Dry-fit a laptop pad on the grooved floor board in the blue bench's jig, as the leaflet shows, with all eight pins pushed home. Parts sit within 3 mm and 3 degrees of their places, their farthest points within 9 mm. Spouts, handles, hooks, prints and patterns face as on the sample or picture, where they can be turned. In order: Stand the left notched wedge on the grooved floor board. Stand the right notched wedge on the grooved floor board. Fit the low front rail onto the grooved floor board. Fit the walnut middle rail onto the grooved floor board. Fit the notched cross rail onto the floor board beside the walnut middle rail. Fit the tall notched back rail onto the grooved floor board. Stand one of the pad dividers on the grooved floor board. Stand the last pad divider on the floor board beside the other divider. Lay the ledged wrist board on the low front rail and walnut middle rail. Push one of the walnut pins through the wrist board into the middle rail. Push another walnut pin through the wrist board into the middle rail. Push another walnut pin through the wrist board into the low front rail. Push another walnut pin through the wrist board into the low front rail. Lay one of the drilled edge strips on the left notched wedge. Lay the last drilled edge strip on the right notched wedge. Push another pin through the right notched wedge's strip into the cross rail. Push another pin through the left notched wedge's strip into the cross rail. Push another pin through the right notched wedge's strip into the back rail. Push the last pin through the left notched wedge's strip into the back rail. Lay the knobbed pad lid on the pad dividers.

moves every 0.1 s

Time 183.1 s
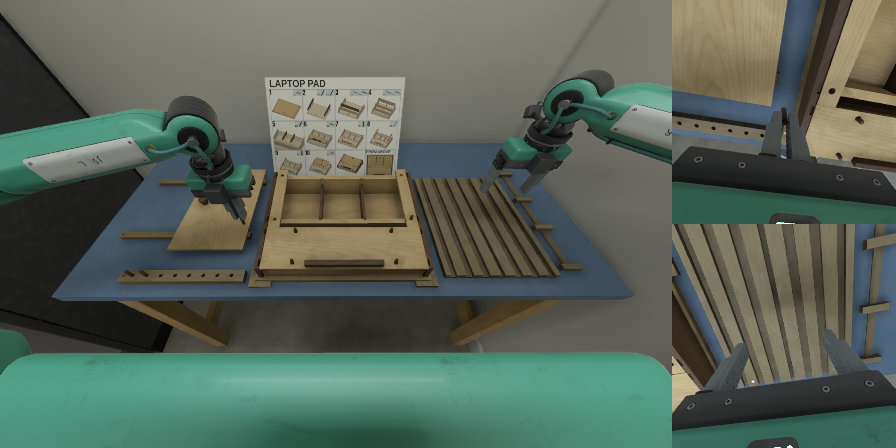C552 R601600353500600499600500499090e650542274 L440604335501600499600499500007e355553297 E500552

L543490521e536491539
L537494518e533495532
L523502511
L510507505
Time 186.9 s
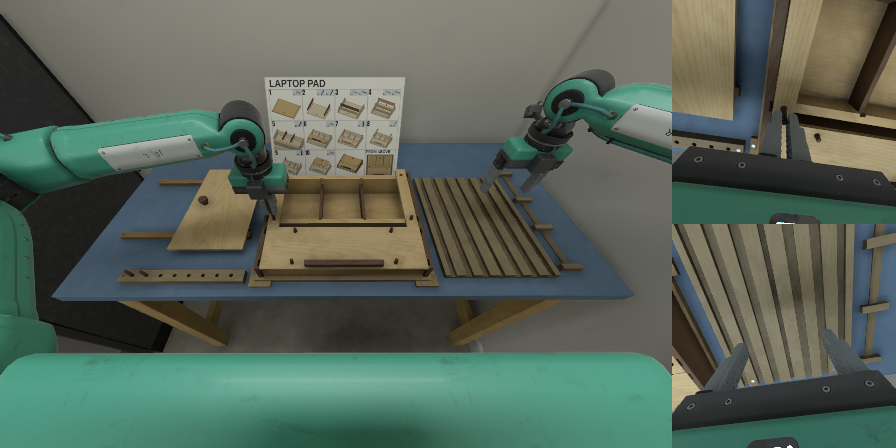C552 R601600353500600499600500499090e650542274 L456609343501600500600499500007e368554311 E500552

L499505500
L499508499
L499508499
L499507499
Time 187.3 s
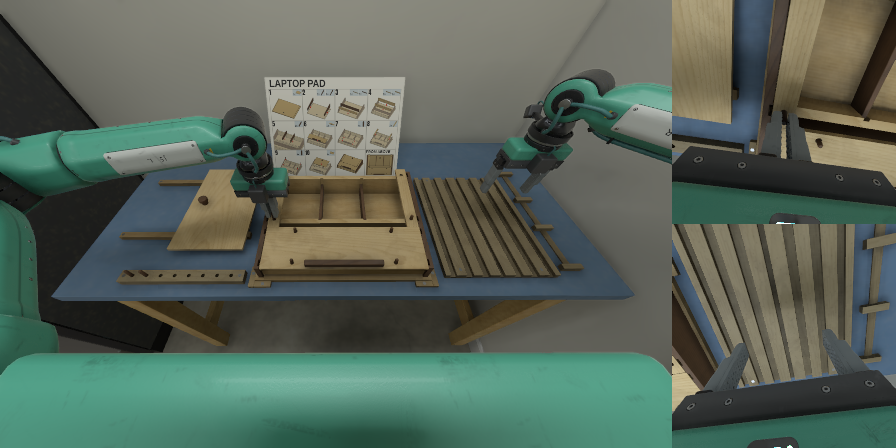C552 R601600353500600499600500499090e650542274 L456612343501600500600499500007e369556311 E500552

L499505499
L500503499
hold
hold
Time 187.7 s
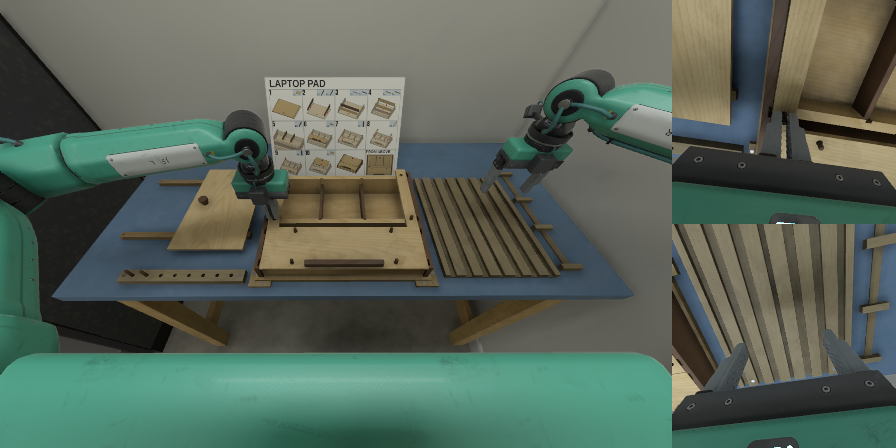C552 R601600353500600499600500499090e650542274 L456613343501600500600499500007e369556312 E500552

L499504499
L499508499
L499510499
L499509499
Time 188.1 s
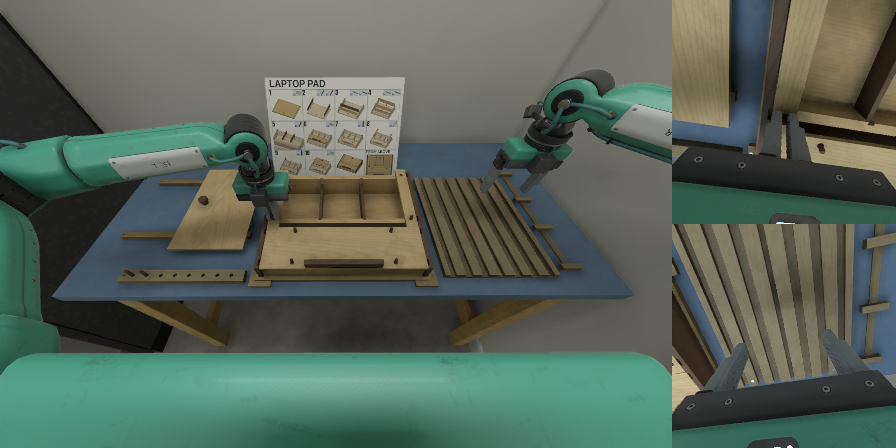C552 R601600354500600499600500499090e650542274 L456615344501600500600499500007e368557312 E500552

L499507499
hold
L499505499
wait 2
L499502499
L499500499499500500510
hold
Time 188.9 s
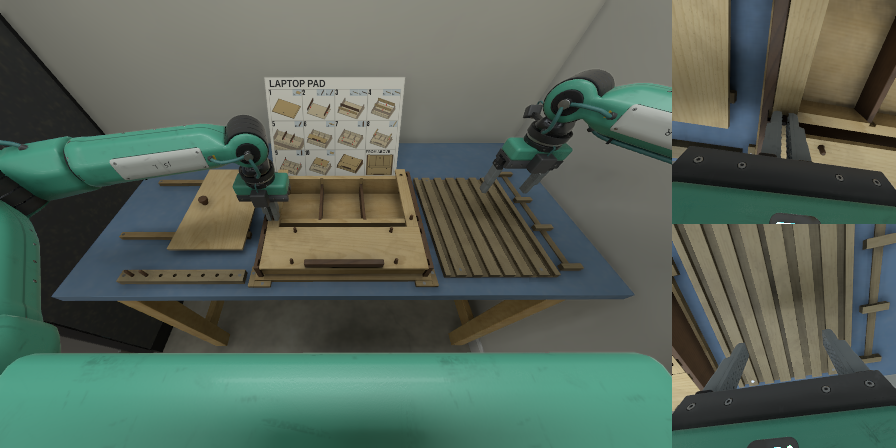C552 R601600354500600499600500499090e650542274 L456615344501600500600499500007e368558312 E500552

hold
hold
L500497499
L498491498
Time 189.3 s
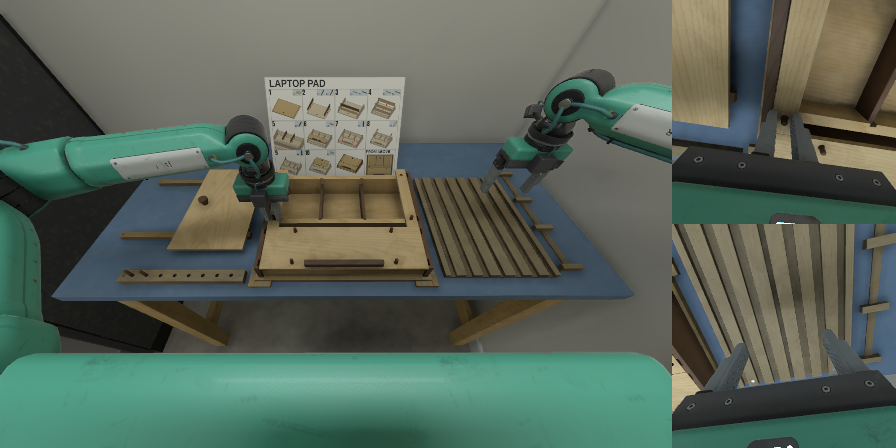C552 R601600353500600499600500499090e650542274 L456615343501600499600499500017e369558312 E500552

L493484496501500499504
L477486489e482491482
L460493482500500500500
L451500477
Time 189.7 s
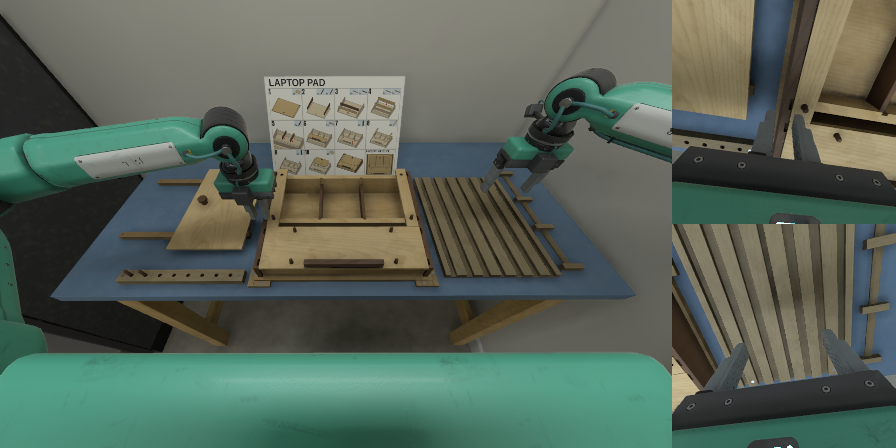C552 R601600353500600499600500499090e649542274 L450610340501600500600499500021e360554303 E500552

L449503476
L449504476
L450504477
L450504477500500501500e472501446
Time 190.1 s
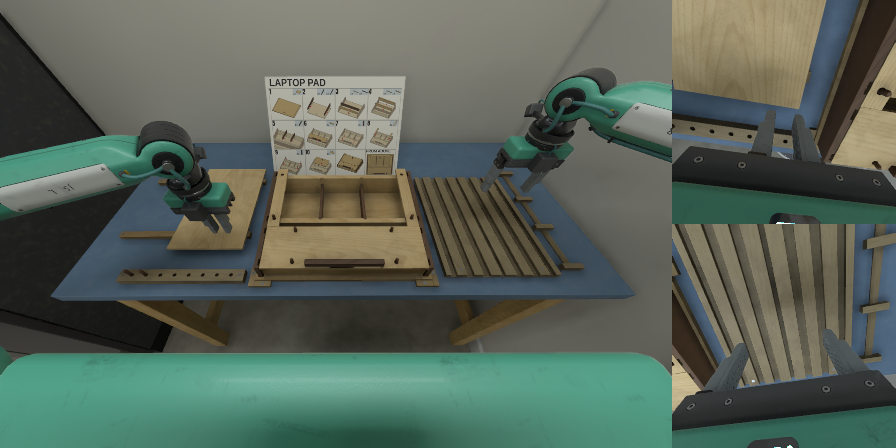C552 R601600353500600499600500499090e650542274 L429612331502600500600498500021e345557282 E500552

L449504476
L449504476
L450505476
L451504477
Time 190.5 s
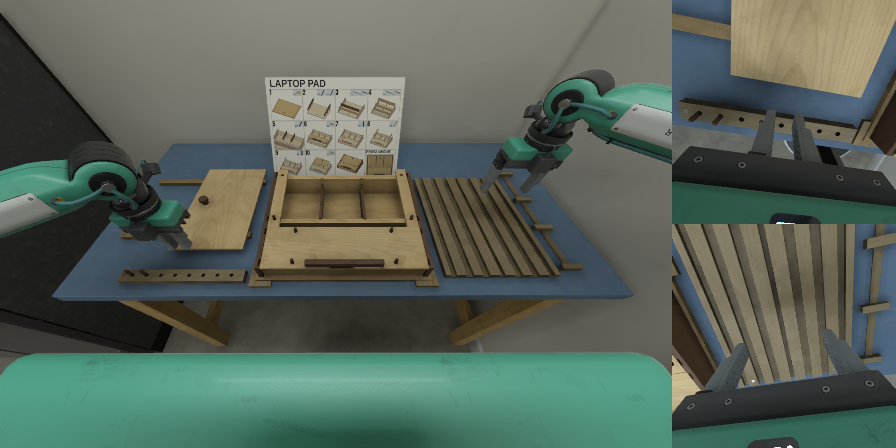C552 R601600354500600499600500499090e650542274 L407614321502600500600498500021e336558256 E500552

L452504477
L455505478
L460506481
L474508488
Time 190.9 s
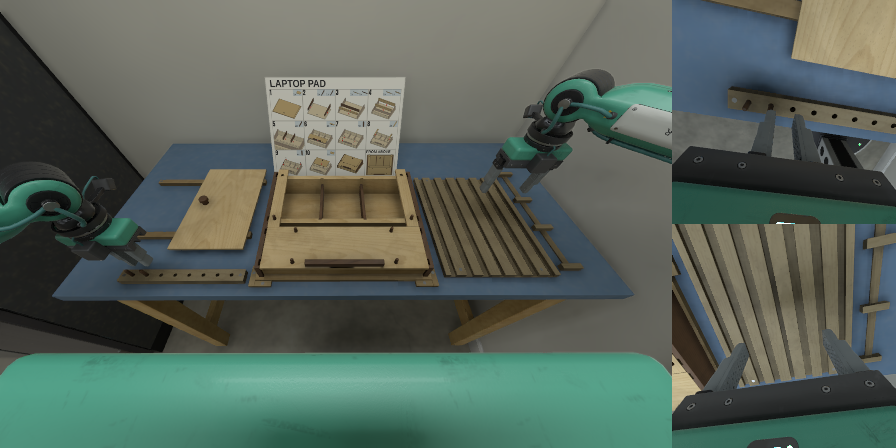C552 R601600354500600499600500499090e650542274 L385617311502600501600498500021e334559233 E500552

L489510495
L498508499
hold
hold
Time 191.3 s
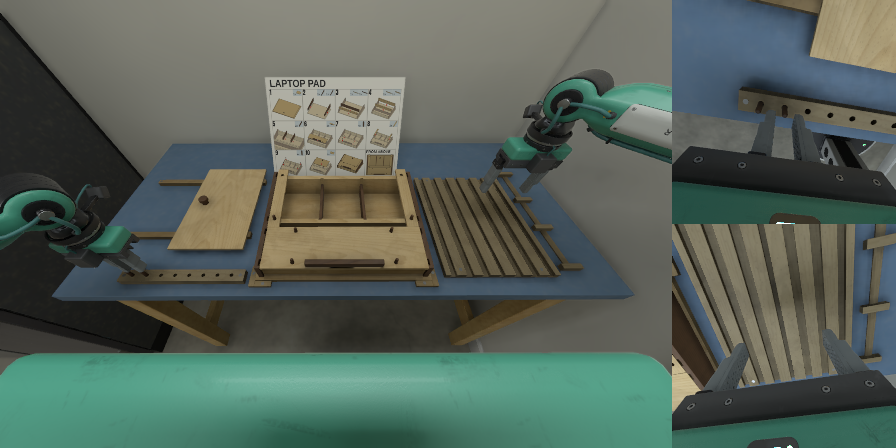C552 R601600354500600499600500499090e650542274 L382620310501600500600499500021e334558230 E500552

hold
hold
L500499499
L501499499
hold
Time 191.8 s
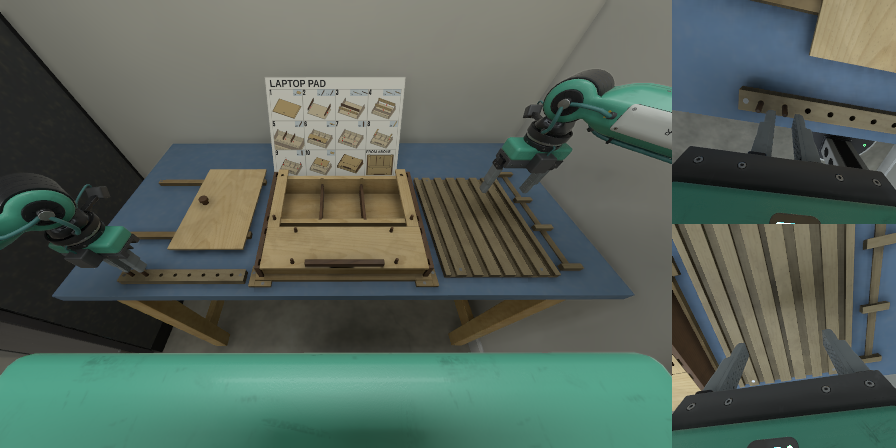C552 R601600354500600499600500499090e650542274 L382620310501600500600499500021e334558230 E500552

hold
hold
L500505499
L501510499
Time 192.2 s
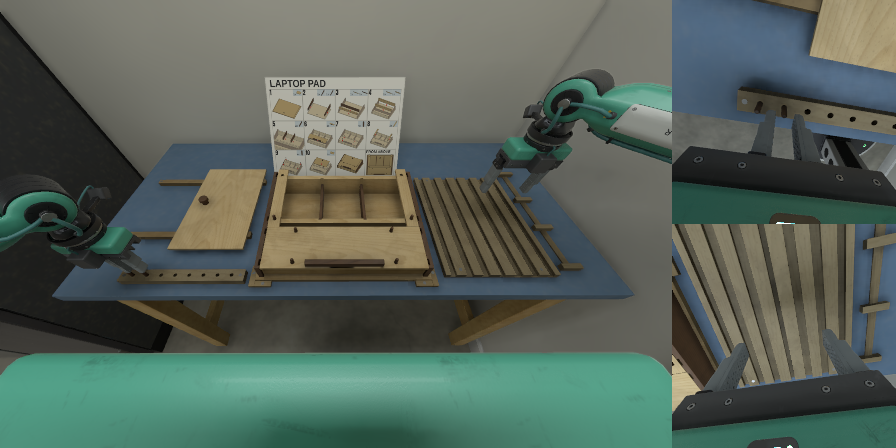C552 R601600354500600499600500499090e650542274 L382621310501600500600499500021e334558230 E500552

L501512499
L501510499
L500505499
hold
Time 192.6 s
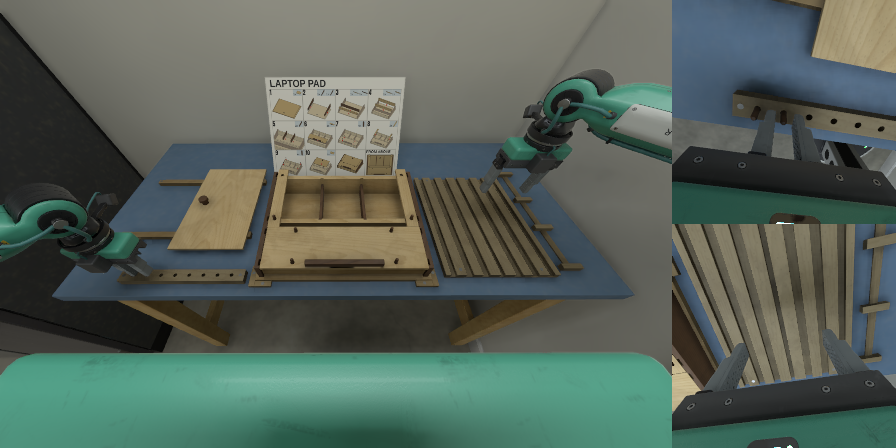C552 R601600354500600499600500499090e650542274 L383625310501600500600499500021e334558231 E500552

hold
L500499500500500500479
hold
hold
hold
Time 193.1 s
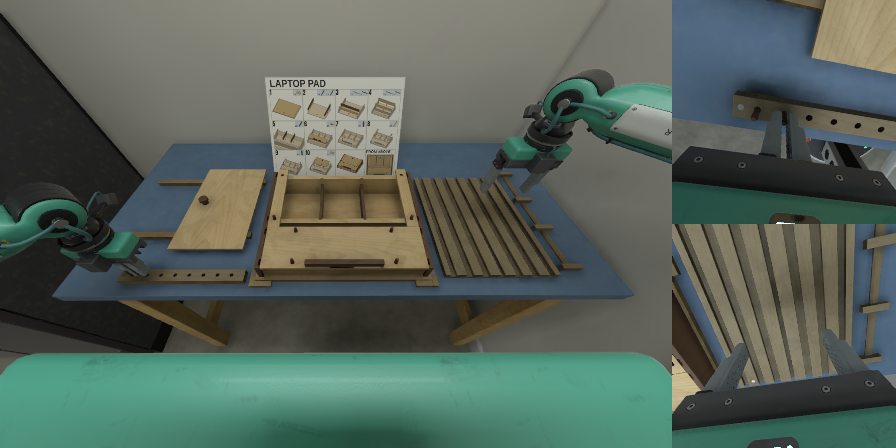C552 R601600354500600499600500499090e650542274 L383625310501600500600499500007e334558231 E500552

hold
hold
L500490498
L501479499
L506465501
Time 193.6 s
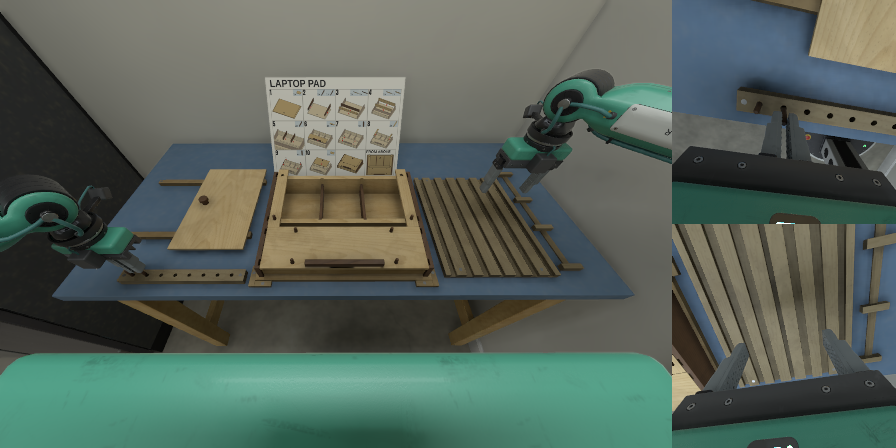C552 R601600354500600499600500499090e650542274 L383619310501600500600499500007e334558231 E500552

L513457505
L527463511
L539475517500500500500
Re499500502 L547486522e505495559
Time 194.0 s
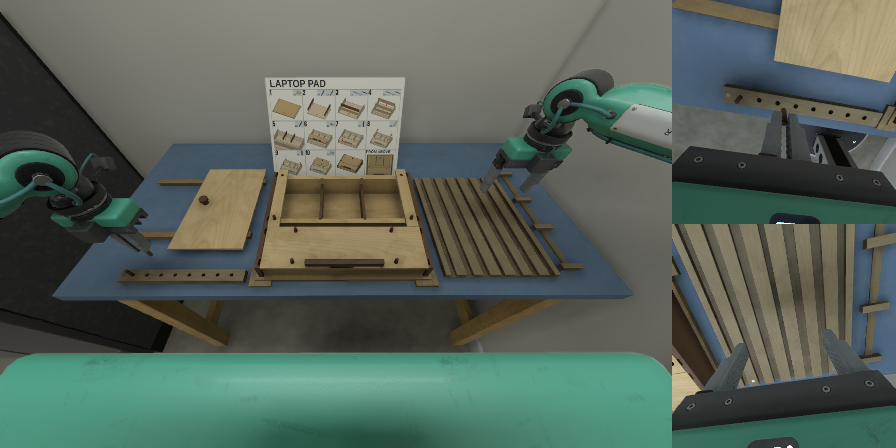C552 R601600354500600499600500499090e650542275 L393606315501600500600499500007e334558243 E500552

L550493523e510492563
L551496522
L551497521
L550497522
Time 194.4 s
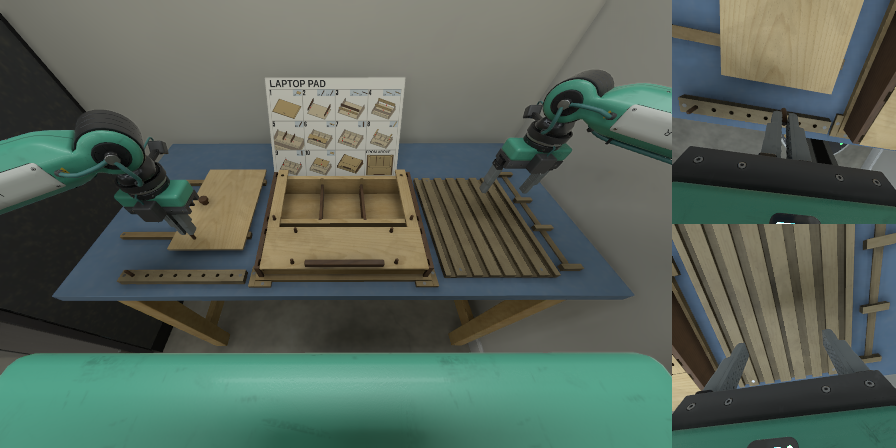C552 R601600354500600499600500499090e650542274 L417604326501600500600499500007e340555270 E500552

L550497522501500499500
L551496522e531493556
L551496522
L550496522
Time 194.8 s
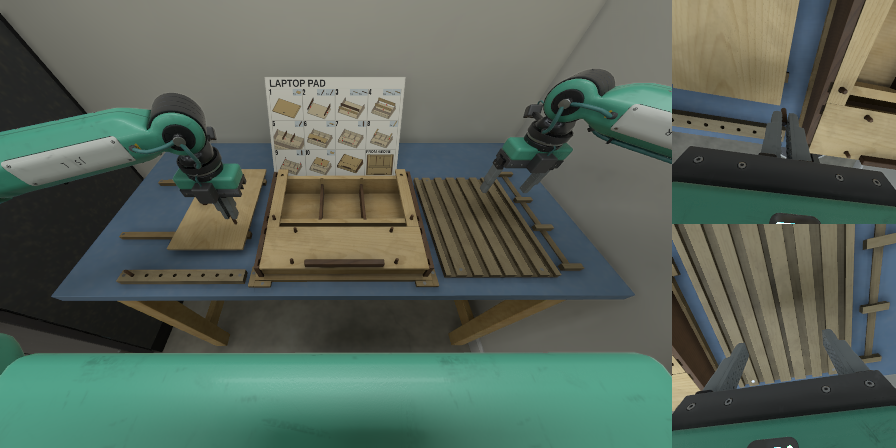C552 R601600353500600499600500499090e650542274 L436603334501600500600499500007e353552294 E500552

L550496522
L550496521
L550496521
L549496522e545495536
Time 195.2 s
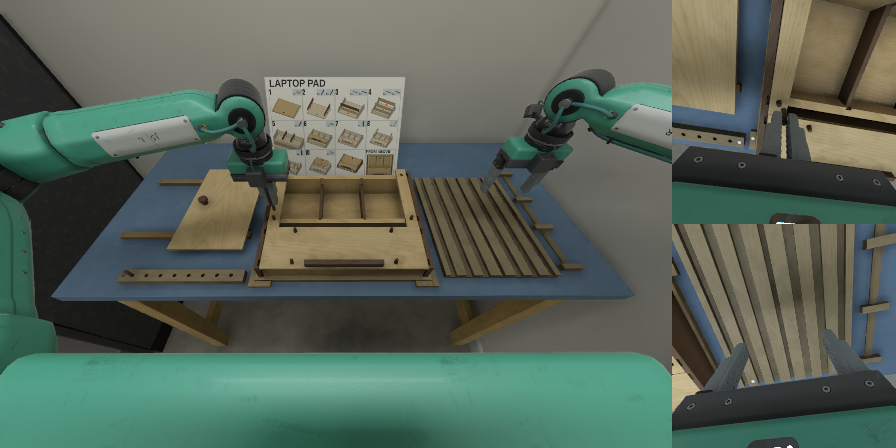C552 R601600353500600499600500499090e650542274 L461601345501600500600499500007e370551313 E500552

L549496522e548494533
L549496521e548494529
L549497521e549497526
L549496522
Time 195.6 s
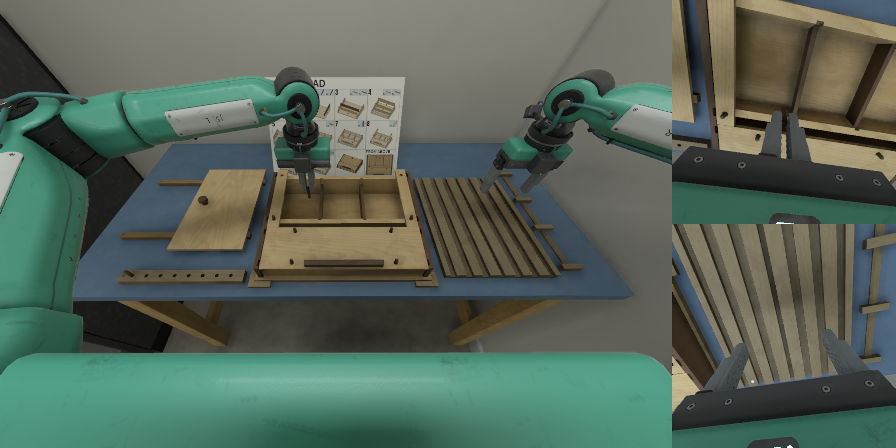C552 R601600353500600499600500499090e650542274 L482600355500600500600500500007e391549325 E500552

L550496522
L549496521
L549496521
L549496522
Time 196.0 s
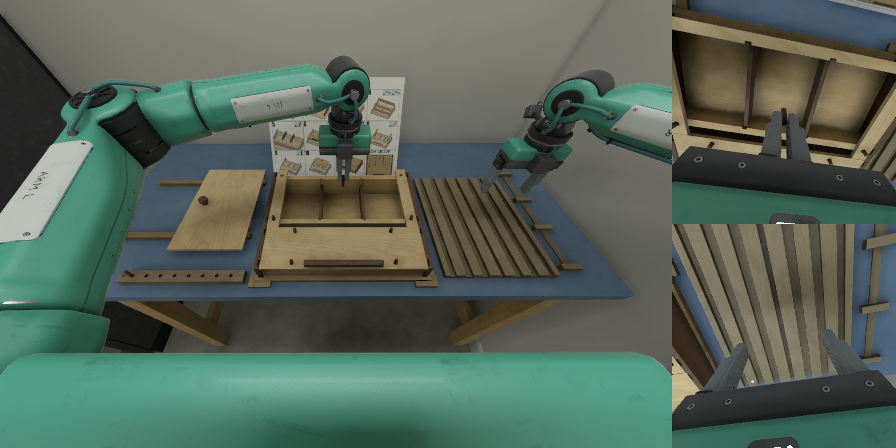C552 R601600353500600499600500499090e649542274 L504599365500600500600500500007e413548333 E500552

L549496522
L549496522
L549496522500500500500
L548497522
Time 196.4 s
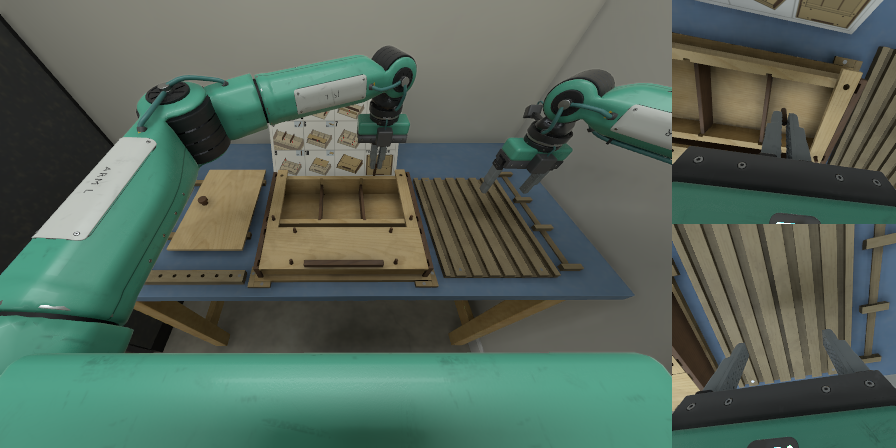C552 R600600353500600499600500499090e649542274 L525598375500600500600500500007e438547335 E500552

L548497522
L544498520
L539500517
L524505511
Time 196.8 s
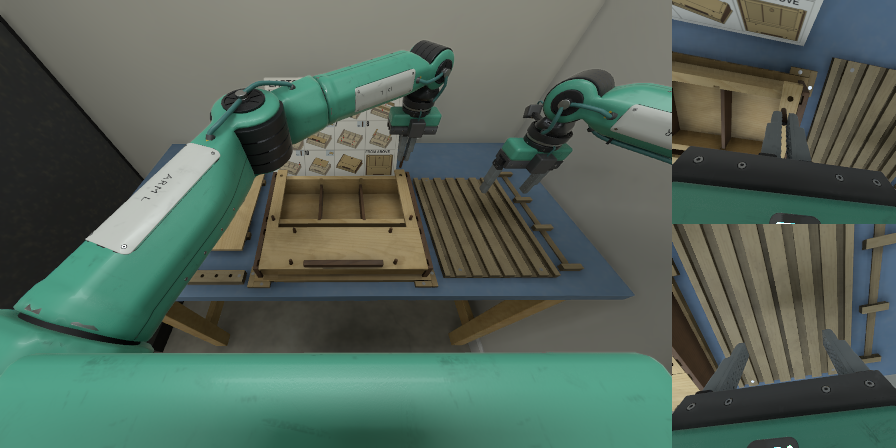C552 R600601353500600499600500499090e649542274 L544598383500600500600500500007e465548330 E500552

L509509505
L499508502
L498504500
L498501499
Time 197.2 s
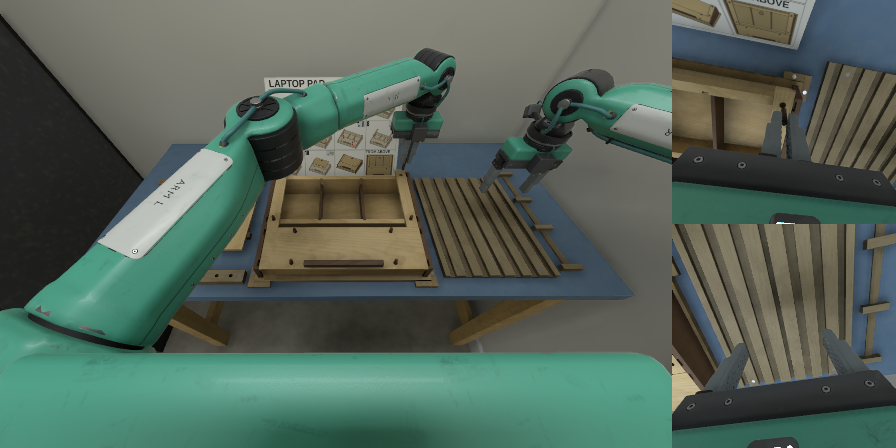C552 R600600353500600499600500499090e649542274 L545601384500600501600500500007e470550328 E500552

L499500499
L499500499
hold
hold
hold
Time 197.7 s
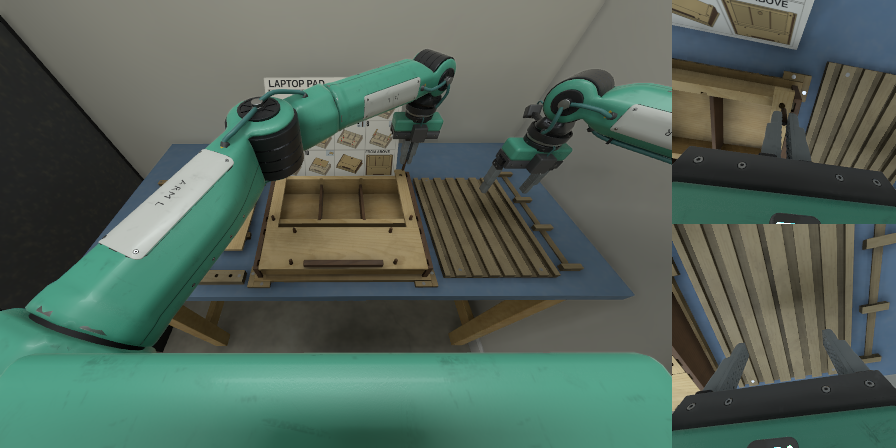C552 R600600353500600499600500499090e649542274 L545601385500600501600500500007e470550328 E500552

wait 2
L497498498
hold
L497498498
hold
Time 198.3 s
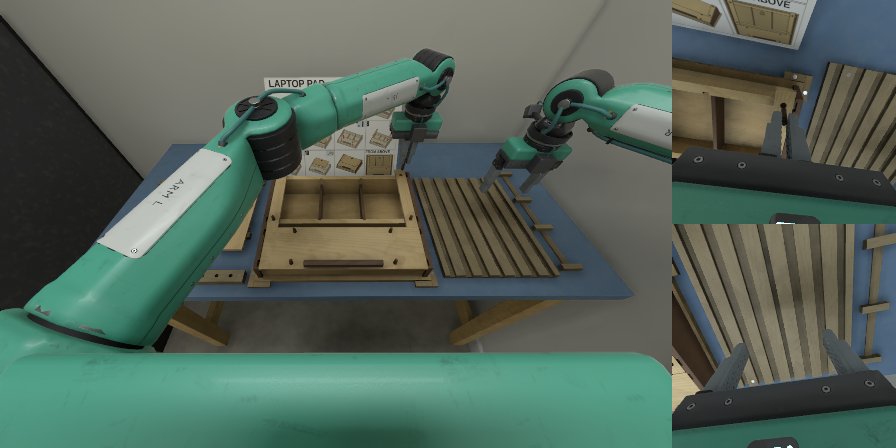C552 R600600353500600499600500499090e649542274 L544601384500600501600500500007e469550328 E500552

hold
L499505498
L499510498
L499510498
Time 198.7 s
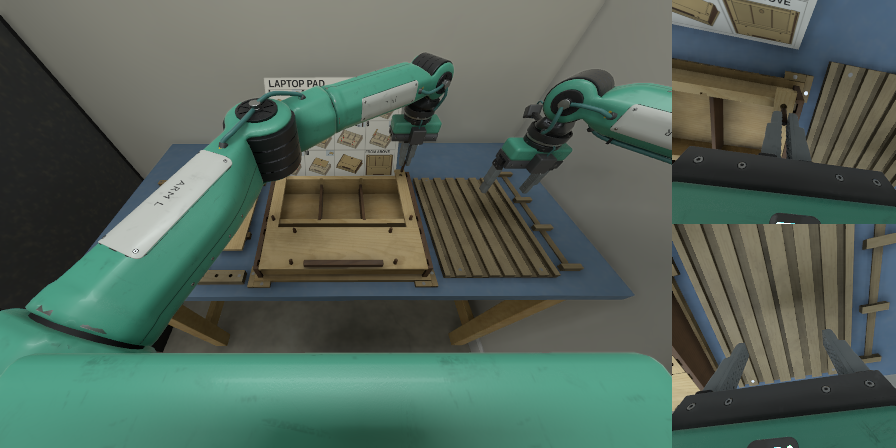C552 R600600353500600499600500499090e649542274 L544603384500600501600500500007e468551329 E500552

L499507498
L498507498
L498506499
L499506499
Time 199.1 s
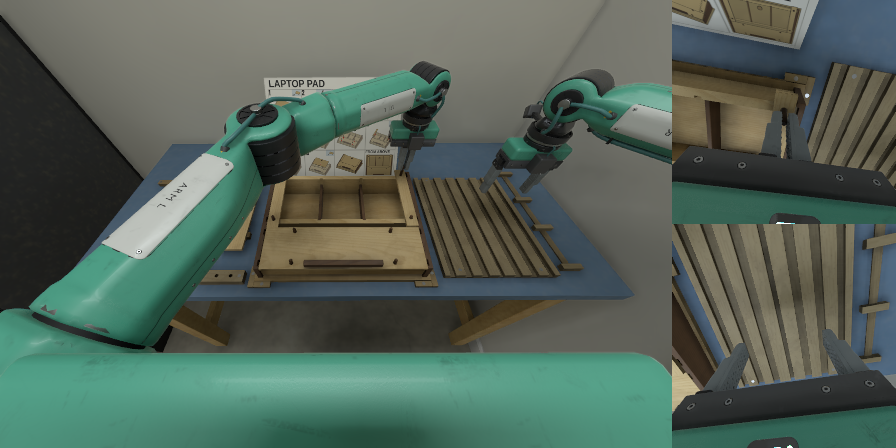C552 R600600353500600499600500499090e649542274 L544606384500600501600500500007e468553329 E500552

L499507499
L499507499
L499507499
hold
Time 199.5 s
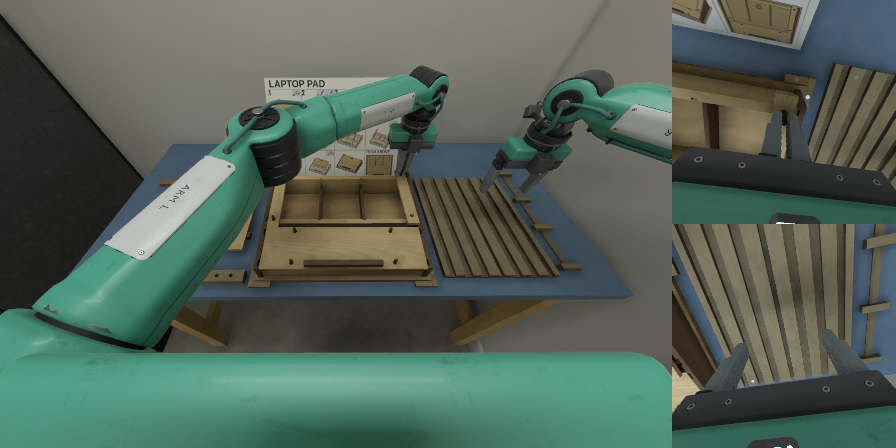C552 R600600353500600499600500499090e649542274 L544608385500600501600500500007e468554329 E500552

hold
hold
hold
L499506499
L499509499
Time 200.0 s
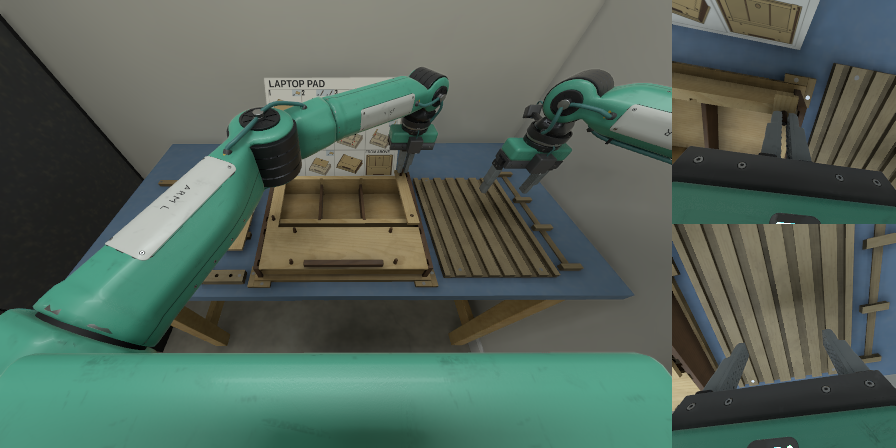C552 R600600353500600499600500499090e649542274 L544609384500600501600500500007e468554329 E500552

L498511499
L498510499
L498507499
L499504499499500500500
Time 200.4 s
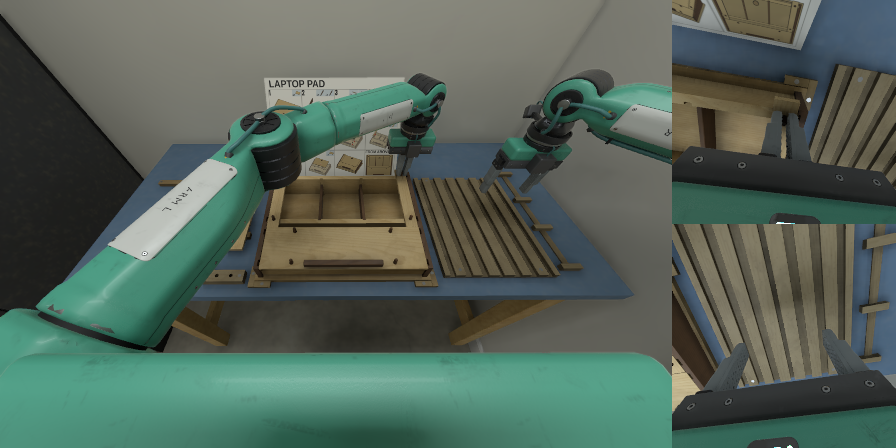C552 R600600353500600499600500499090e649542274 L544612384500600501600500500007e468556329 E500552

hold
L499504499500500500500
hold
hold
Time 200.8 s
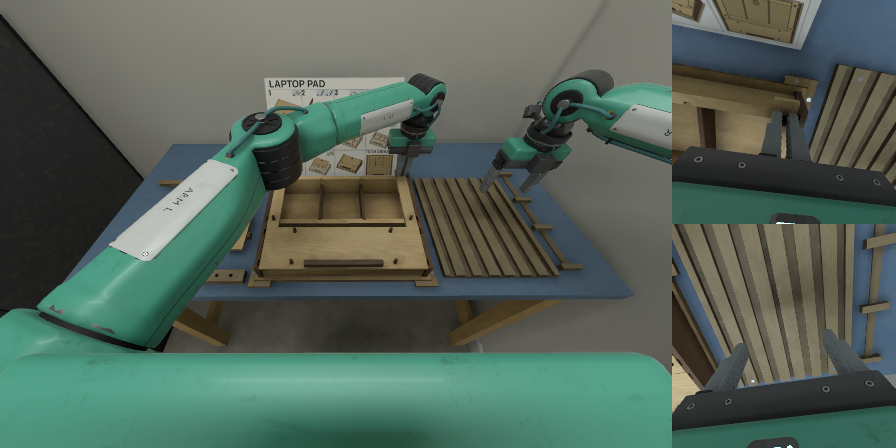C552 R600600354500600499600500499090e649542274 L544612385501600501600499500007e469556329 E500552

L498502499
L498500499500500500510
hold
hold
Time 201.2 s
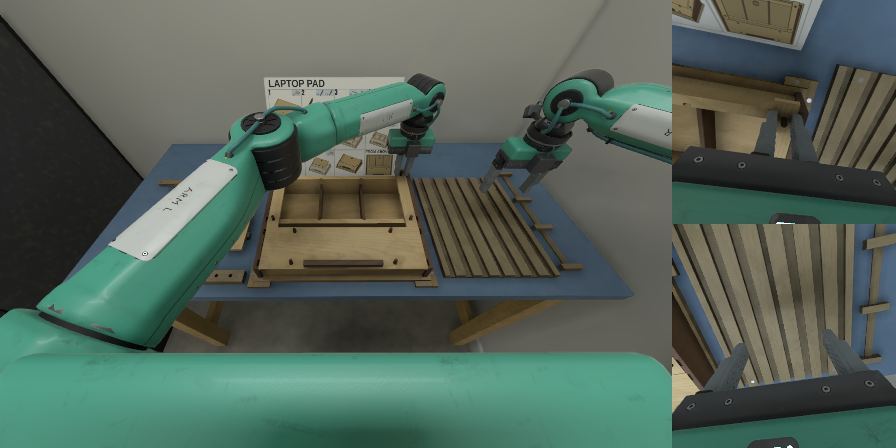C552 R600601353500600499600500499090e649542274 L544612384500600500600500500017e468556329 E500552

L499498498
L499496498
L497490497
L492483495500500500504
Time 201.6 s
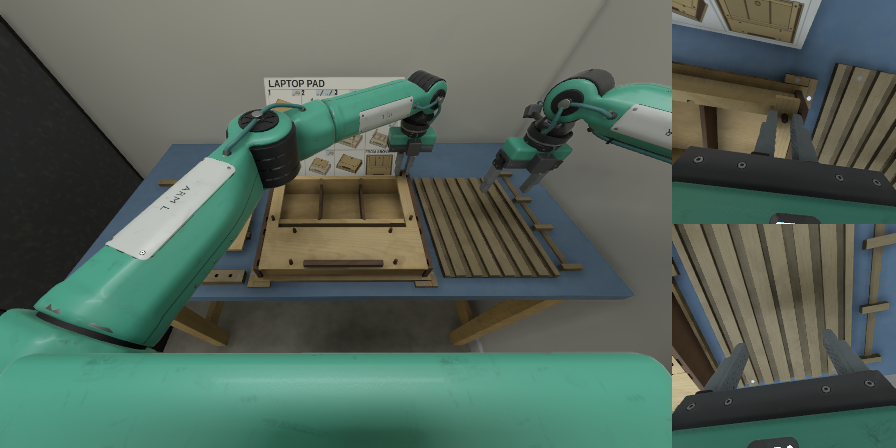C552 R600600353500600499600500499090e649542274 L544610384500600501600500500017e467555329 E500552

L476484489
L459490483
L448496479
L447499477
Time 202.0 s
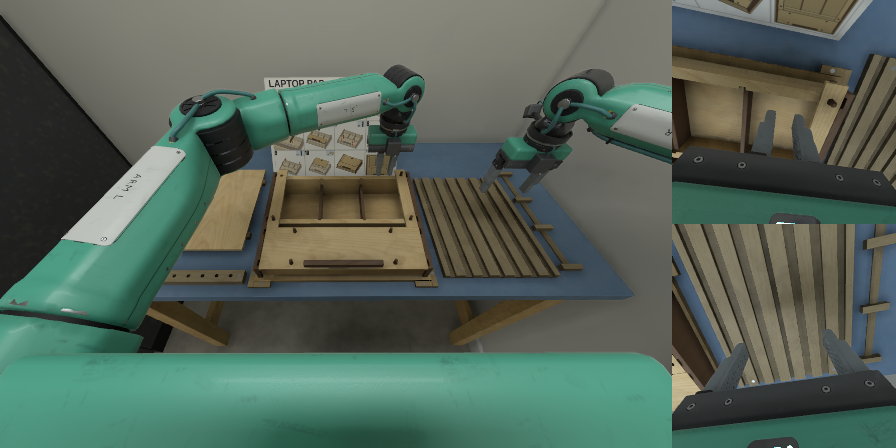C552 R600600353500600499600500499090e649542274 L527606377501600501600499500021e447552334 E500552

L448500477500500500500
L448501477
L448501477
L447502477
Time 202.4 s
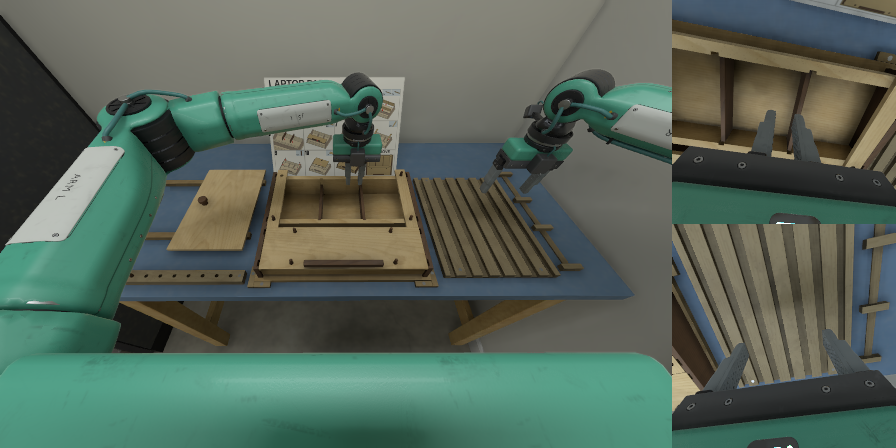C552 R600600353500600499600500499090e649542274 L506607367501600501600499500021e421552334 E500552

L447502477
L447502477
L448501477500500500500
L447501477
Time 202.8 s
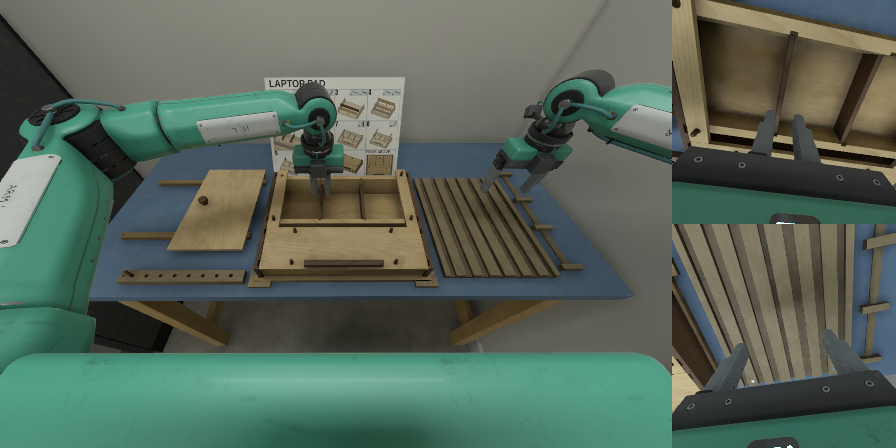C552 R601600353500600499600500499090e650542274 L484608358501600501600499500021e398552329 E500552

L447502477
L447502477
L447502477
L447502477e455501468
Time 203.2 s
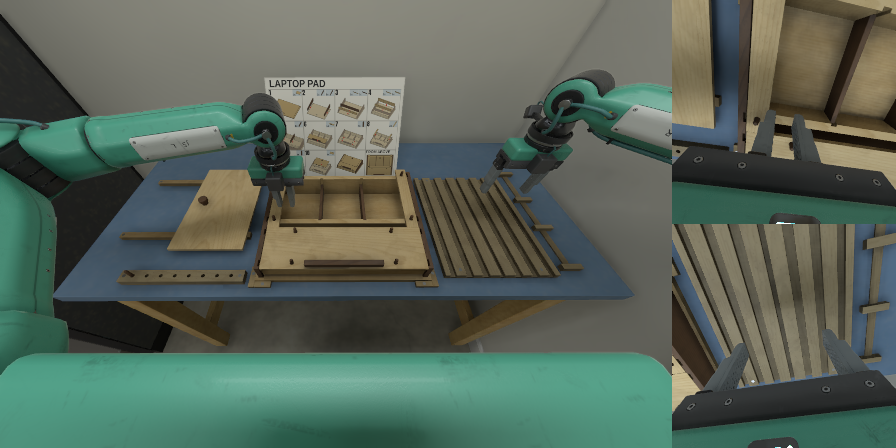C552 R601600353500600499600500499090e650542274 L462609348501600501600499500021e377554317 E500552

L448502477e457499465
L448501477
L448501477
L448501477
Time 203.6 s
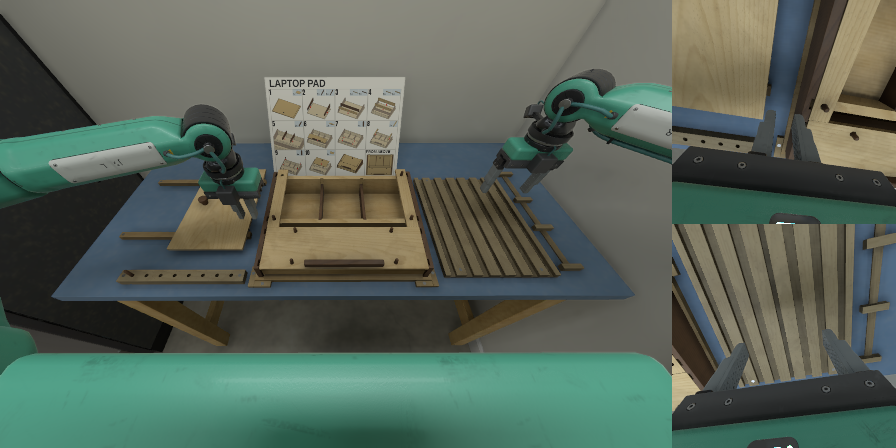C552 R601600353500600499600500499090e650542274 L440609339502600501600498500021e358554300 E500552

L448502477
L449502477
L449501477
L449501477
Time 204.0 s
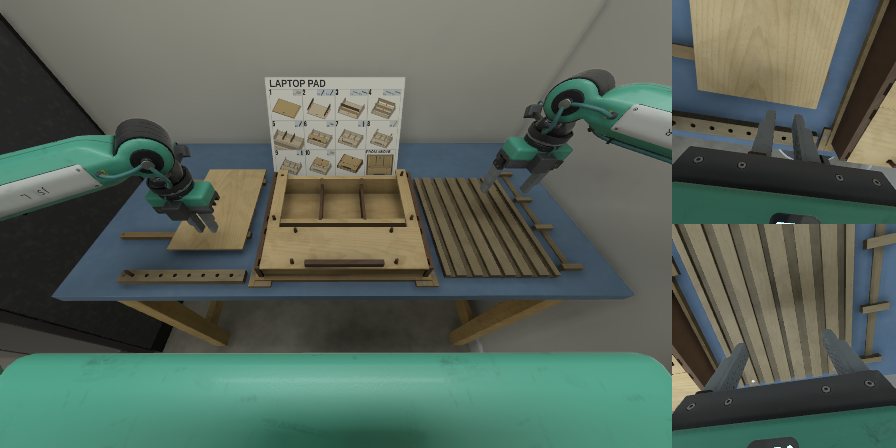C552 R601600354500600499600500499090e650542274 L418610329502600501600498500021e343556278 E500552

L449501477
L449501477
L449501477499500501500
L449502477
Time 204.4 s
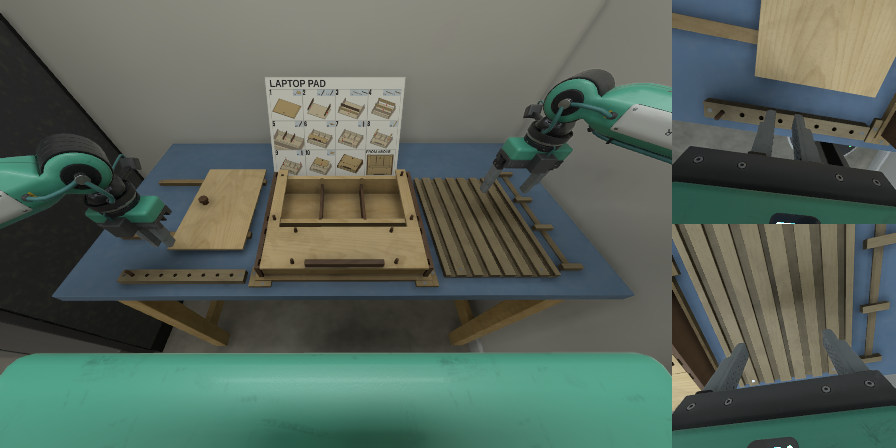C552 R601600354500600499600500499090e650542274 L397611320501600500600499500021e335558252 E500552

L450501477
L451502478
L457510480
Re499499502 L466518484e502503468
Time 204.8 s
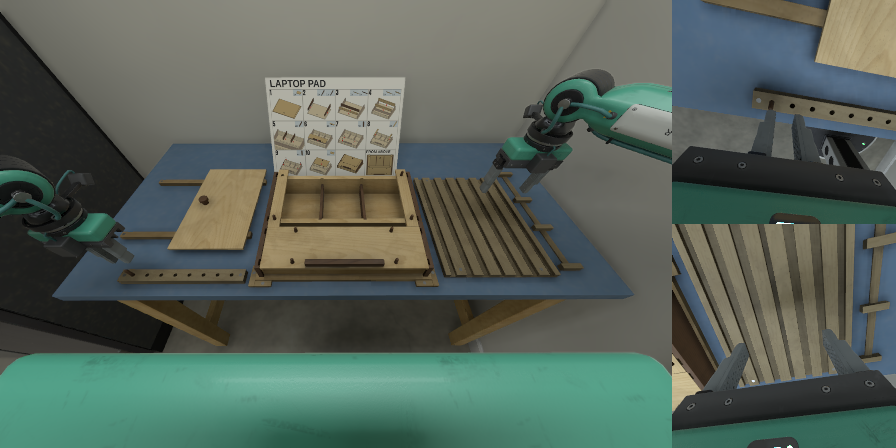C552 R601600354500600499600500499090e650542275 L377614311501600500600499500021e334558230 E500552

L481519491500500500500
L493515497
L499508499
hold
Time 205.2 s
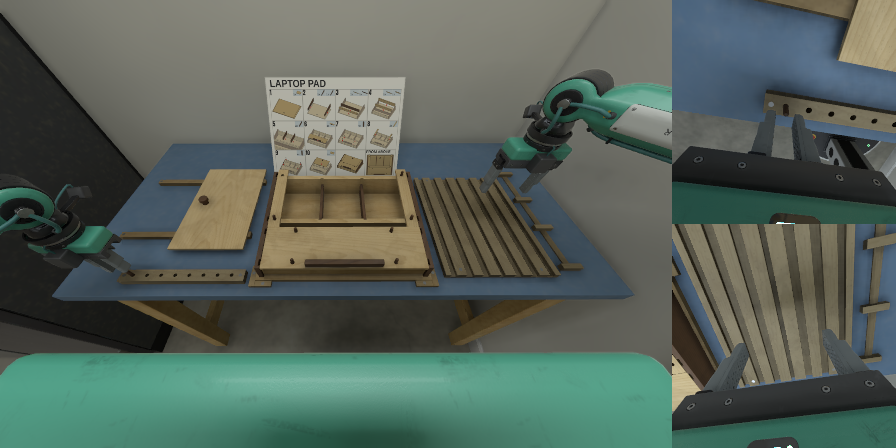C552 R601600354500600499600500499090e650542274 L373620310501600500600499500021e334559225 E500552

L501499499
hold
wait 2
L501500500
L502500500
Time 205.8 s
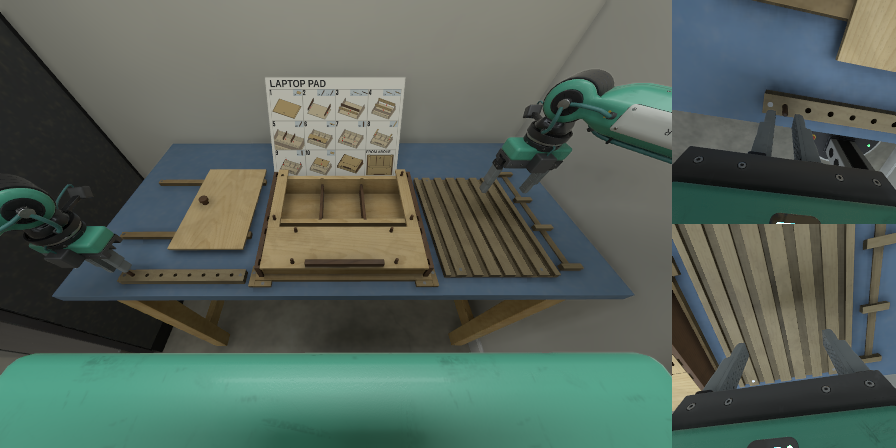C552 R601600354500600499600500499090e650542274 L374620310501600500600499500021e334559225 E500552

hold
hold
hold
L500505499
L501510499
